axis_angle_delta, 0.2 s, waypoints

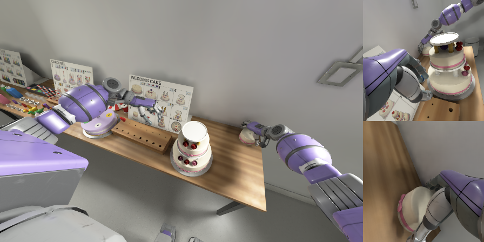R 634 -206 38, 22 -8 -97, 74 66 11, 96, tips 15 -20 118, 21 111 122, 4 114 121, -13 115 117. L 422 285 202, -16 -37 -91, -56 80 -23, 29, tips 15 -25 125, 24 -68 126, 6 -69 125, -10 -41 65. Base. Head 20 48. Camera 99 27 635, 63 23 -74, 34 -94 0

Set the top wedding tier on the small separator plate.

right position: 0.0 0.0 -0.6; rotation: -0.84 -0.52 -0.16 0.2; thumb: 0.0 0.0 0.0; index: 0.0 0.4 -0.3; ring: 0.0 -0.1 0.0
left position: 0.0 0.0 0.0; gripper: 2.9; thumb: 0.0 0.0 0.0; ring: 0.0 0.0 0.0
base: 0.0 0.0 0.0
